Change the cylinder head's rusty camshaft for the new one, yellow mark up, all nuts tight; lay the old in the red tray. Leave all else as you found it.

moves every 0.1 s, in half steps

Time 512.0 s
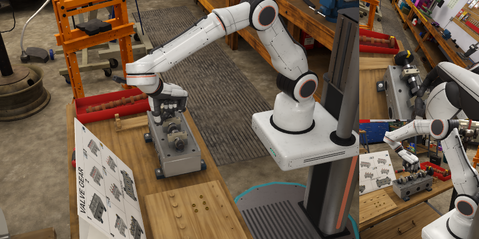C534 R472702548499600500561501579000t524554655i526579657m510563589r486560580l469560572e548612559

R498500498498602498500
R498500498498602500500
R498500500498600500500
R498500500498596500500
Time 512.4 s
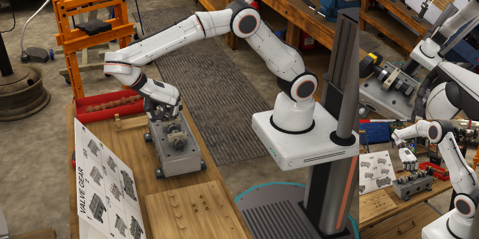C534 R472702547499600501599500514000t525554655i526578657m510563589r486560580l469560572e537618564

R498500502496594500500
R498502502496584500500
R500500502496552500500
R502500502496518502500
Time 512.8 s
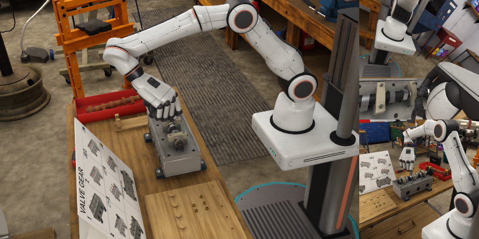C534 R471702547501600501591499457000t524554655i526578657m510563589r486560580l469560572e538616571

hold
hold
R502500502498490500500t501508496i502492495
R502500502500476500500t500503499i500497499
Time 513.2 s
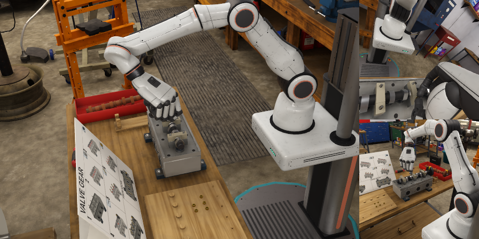C534 R471702547500600499591500459000t525554655i526578657m510563589r486560580l469560572e538616571

R504500500500450500500t500499500i500501500
R504498500500424500500t500498500
R504498500502406500500t500497500i500502500
R504498500502396500500t500497500i500503500
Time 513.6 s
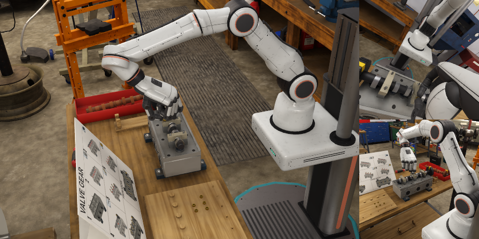C534 R471702547499600498600501509000t524552655i526580657m510563589r486560580l469560572e538618565

R506500502502394500500t500497500i499504500
R506500502504394500500i499504500m500499502r500499502l500499502
R504498502504394500500t500499500m500499508r500496504l500500504
R504496502504392500500i500501500m499499508r500498508l501497507
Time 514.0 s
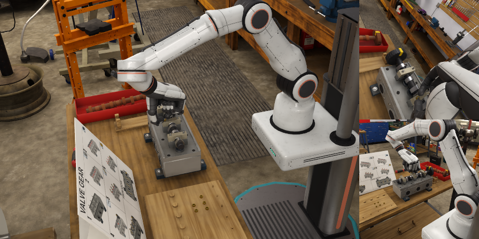C534 R472702547500600498562502578002t524550655i525584657m510562592r486559582l469559574e547612559

R504496502504394500500m499500509r500499506l502496506
R504498502502396500500m500500503r500500504l501497506
R502496504500400502500m500500503r500500503l501498504
R502496504500402502500m500500503r500500503
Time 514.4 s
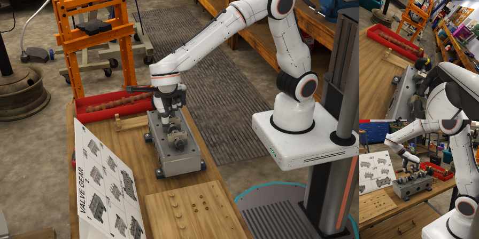C534 R472702548501600499489501599002t524549655i525585657m509562599r486557588l470555582e565603564

R502494504500404502500r500500503l500500502
R500496504500408504500m500500503r500500503l500501502
R500494504500412504500m500500503r500500503
R500494504498414502500m500500503
